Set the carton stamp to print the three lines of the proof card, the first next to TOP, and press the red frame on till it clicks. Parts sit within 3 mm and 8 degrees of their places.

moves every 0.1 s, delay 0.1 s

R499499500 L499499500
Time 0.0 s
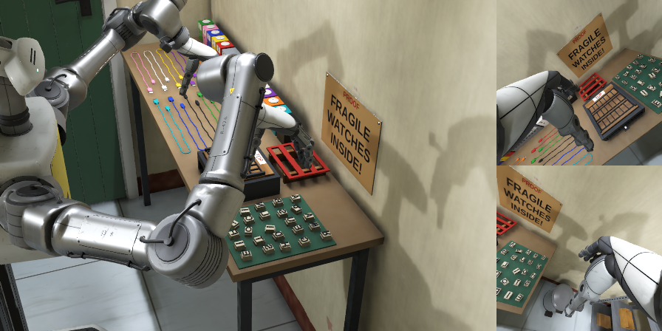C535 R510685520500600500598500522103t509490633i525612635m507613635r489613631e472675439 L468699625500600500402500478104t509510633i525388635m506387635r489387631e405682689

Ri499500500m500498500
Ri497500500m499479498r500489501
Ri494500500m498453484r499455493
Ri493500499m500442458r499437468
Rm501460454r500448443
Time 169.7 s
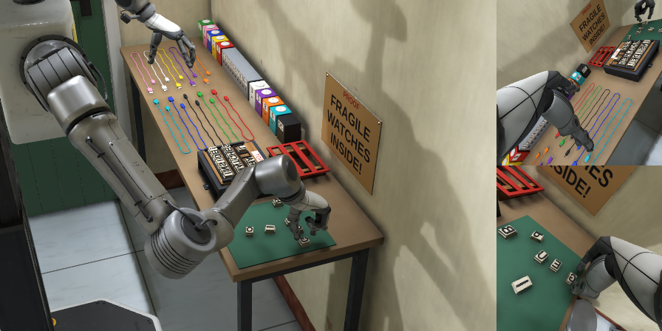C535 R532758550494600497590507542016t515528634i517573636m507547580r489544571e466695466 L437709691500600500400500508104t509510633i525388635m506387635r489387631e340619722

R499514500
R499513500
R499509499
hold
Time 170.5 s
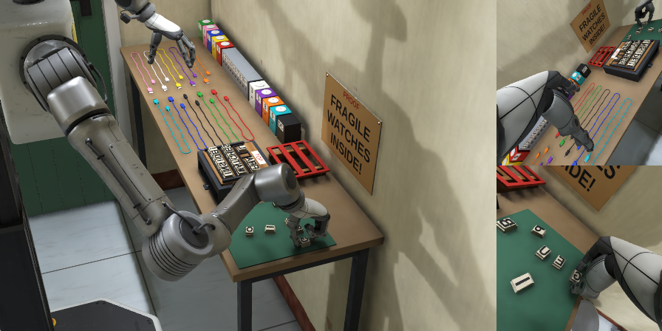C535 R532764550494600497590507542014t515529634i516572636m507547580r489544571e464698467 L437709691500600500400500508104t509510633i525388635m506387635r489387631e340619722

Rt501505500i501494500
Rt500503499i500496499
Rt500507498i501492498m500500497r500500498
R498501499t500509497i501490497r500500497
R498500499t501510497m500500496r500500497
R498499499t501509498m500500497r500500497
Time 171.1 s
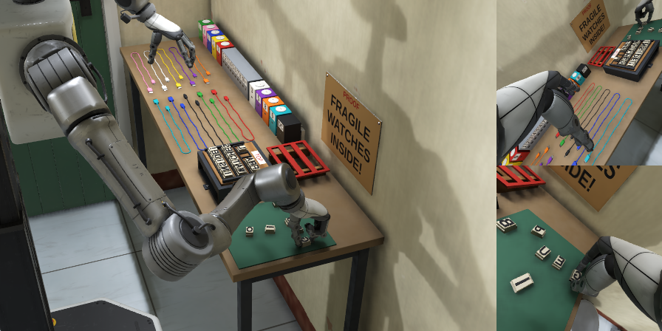C535 R532764550494600497590507542009t516533634i516569636m507547578r489544570e464698467 L437709691500600500400500508104t509510633i525388635m506387635r489387631e340619722

R499498499t501509498m500500497r500500497
R499495499t501509498m500500497r500500497
R499487500
R497479504t501509498m500500497r500501497
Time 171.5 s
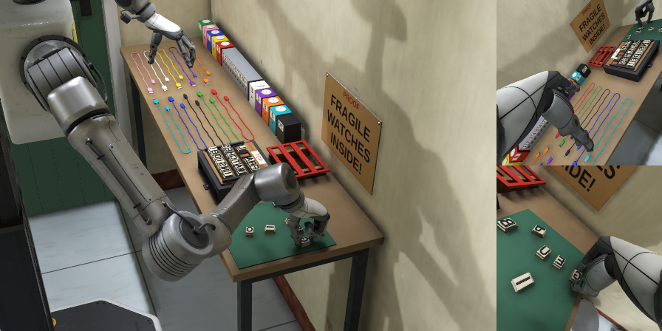C535 R532763550494600497590507542009t516533634i516569636m507548574r489544566e464697467 L437709691500600500400500508104t509510633i525388635m506387635r489387631e340619722

R490474519e511494506
R483472535t501509498m500500497r500501497
R479474544500501500500t501510498m500500497r500501497
R478480544500502500500t501510498m500500497
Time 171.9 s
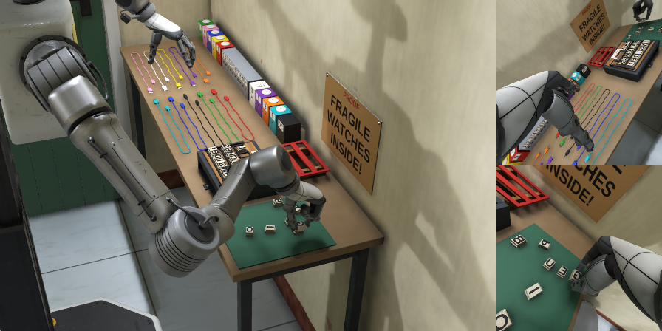C535 R528753557494600497590507542009t516533634i516569636m507548571r489545563e468696469 L437709690500600500400500508104t509510633i525388635m506387635r489387631e340619722

R477484544500502500500t500509498m500501498r500501499
R477486544t500509497
R477488544500501501500t500509497e512512539
R477489545500502501500t500509497r500501500e511511542
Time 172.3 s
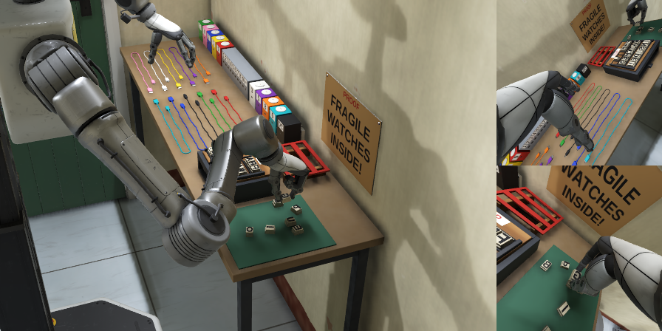C535 R519746576494600497591507540010t516533635i516569636m507549568r489546560e472702482 L437709691500600500400500508104t509510633i525388635m506387635r489387631e340619722

R477490545500502500500t500509498e509511544
R477492546t500509498e506511546
R477494546500501500500t500509498e504510547
R477494546500502500500t500509498e503508548
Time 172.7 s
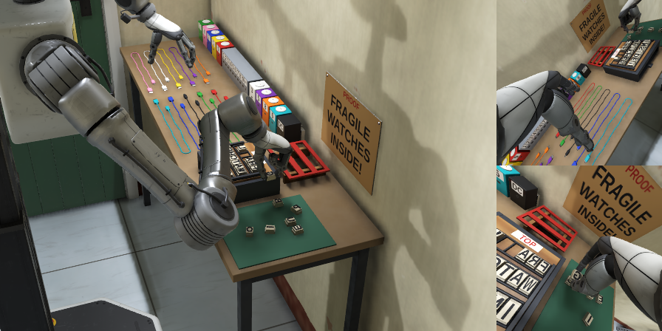C535 R511743593494600497592507538010t516533634i516569636m507549568r489547560e475707500 L437709691500600500400500508104t509510633i525388635m506387635r489387631e340619722

R477495545t500509498
R477497544501501500500t500509498
R480499539501501500500t500509498
R484501530t500509498
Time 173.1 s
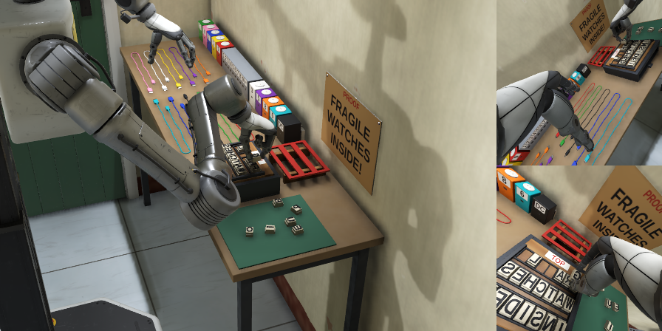C535 R501741614493600497593507536010t516533634i516569636m507549568r489547560e475710520 L437709691500600500400500508104t509510633i525388635m506387635r489387631e340619722

R490502517t500509498
R496502506t500509497
Rt500509497
Rt500509497
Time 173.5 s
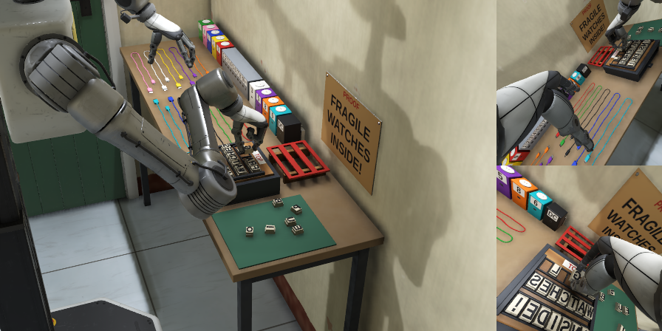C535 R496742623493600497593507535010t516533634i516569636m507549568r489547560e473711529 L437709691500600500400500508104t509510633i525388635m506387635r489387631e340619722

Rt500509498
Rt500509498
R499500499t500509498
R499506498t500509498e501500499
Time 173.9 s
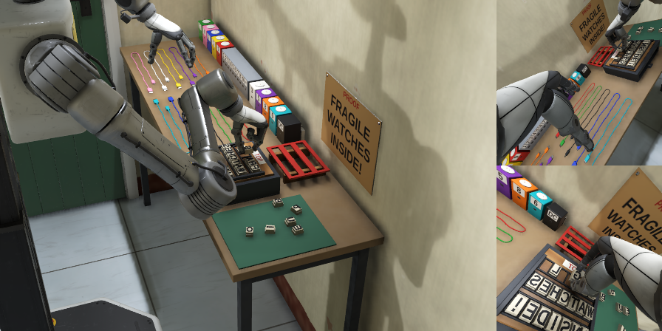C535 R496742623493600498593507535010t516533634i516569636m507549568r489547560e473711529 L437709691500600500400500508104t509510633i525388635m506387635r489387631e340619722

R498512497t500509498e499501498
R499514497t500509498
R499511498t500509498
R499506499t500509498
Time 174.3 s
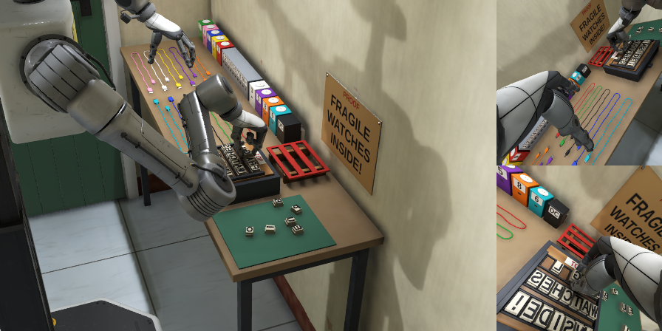C535 R496746623493600498593507535010t516533634i516569636m507549568r489547560e473712527 L437709691500600500400500508104t509510633i525388635m506387635r489387631e340619722

Rt500509498
Rt500510498
Rt500510498
Rt500510498
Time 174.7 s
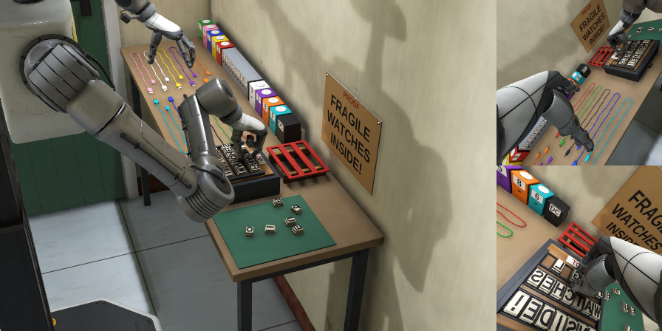C535 R496748623494600498593507535010t516532635i516569635m507549568r489547560e472712527 L437709691500600500400500508104t509510633i525388635m506387635r489387631e340619722

Rt500509497
Rt500507498i501494498
R500500499t500502500i500498500
Rt500499500i500501500
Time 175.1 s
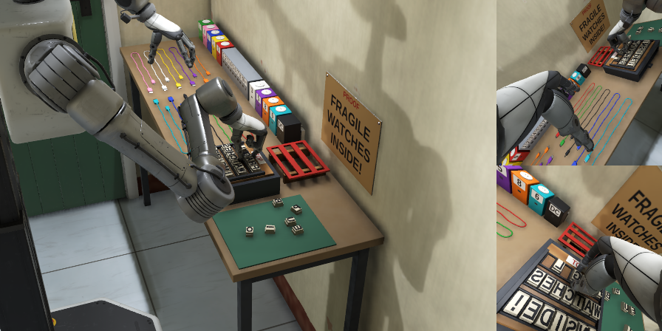C535 R496748623494600498593507535010t516532634i516569635m507549568r489547560e472712527 L437709691500600500400500508104t509510633i525388635m506387635r489387631e340619722

hold
Rt500499500i500501500
Rt500499500i500501500
Rt500497500i500503500
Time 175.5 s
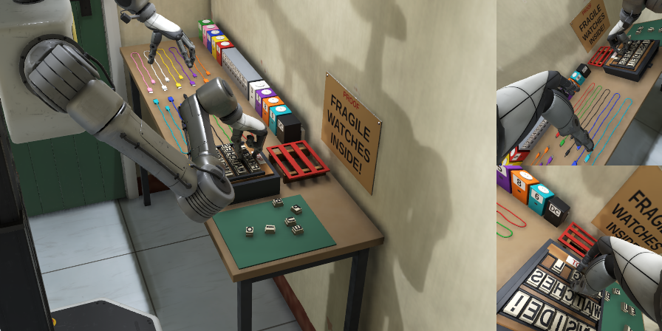C535 R496748623493600498593507535012t515531635i516570635m507549568r489547560e472712527 L437709691500600500400500508104t509510633i525388635m506387635r489387631e340619722

Ri500503500
Rt499496500
Ri500499500
Ri500499500
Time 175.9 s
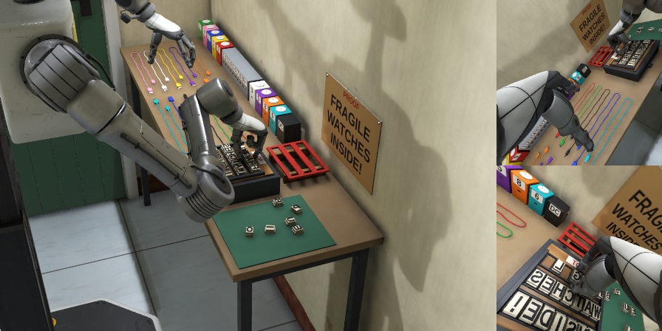C535 R496748623493600498593507535014t515530634i516572636m507549568r489547560e472712527 L437709691500600500400500508104t509510633i525388635m506387635r489387631e340619722

Rt499496501
R500499499
Rt499495501
R500497498
R500489497
R501482492500501500500m500500501
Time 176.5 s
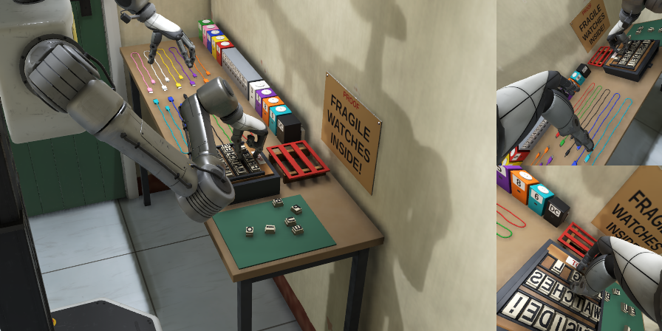C535 R496748623493600498593507535016t515528635i516572636m507549568r489547560e472712527 L437709691500600500400500508104t509510633i525388635m506387635r489387631e340619722

R505477476500504500500t500499500m500499502r500499502
R509479459500508500500t501503499m500499506r500498506e504497473
R512489448500511500500m500498505r500497507e500500463
R513501444500512500500m500497505r500498507e494503459
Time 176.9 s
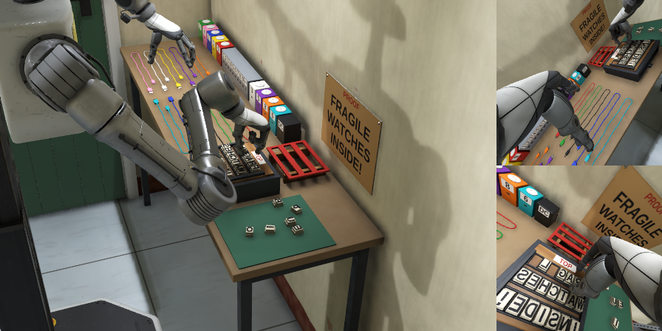C535 R498740615493600498595507530017t515526635i516572636m507548571r489546563e474711521 L437709691500600500400500508104t509510633i525388635m506387635r489387631e340619722

R513511444499512500500t500501500m500498504r500499505e489505458
R512516446499512500500t500501500m499500502e486504459
R512519447499513500500m499500502e484503460
R512521447500513500500m500500502r500500501e483502460
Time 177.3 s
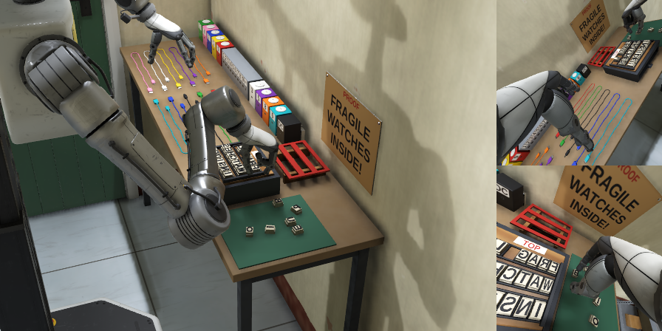C535 R504743592493600500599507513013t515529634i516572636m507545576r489544570e470713504 L437709691500600500400500508104t509510633i525388635m506387635r489387631e340619722

R512523448500511500500m500500502e482500461
R511523450499509500500m500501502e482499463
R509521456499507500500e484497469
R507518466500505499500m500501501e488497476
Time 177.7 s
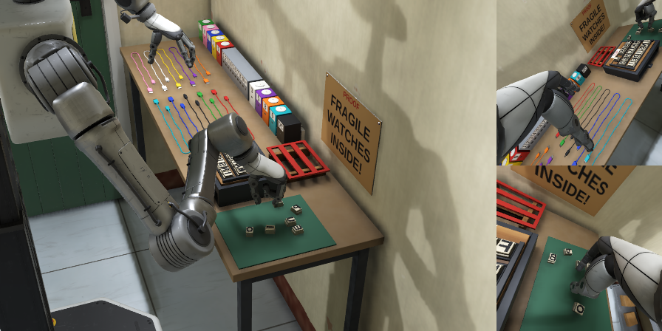C535 R509752571493600501600507497013t515529634i516572636m507545578r489544571e462713487 L437709691500600500400500508104t509510633i525388635m506387635r489387631e340619722

R504511481m500501501
R501506493m500501501
hold
hold
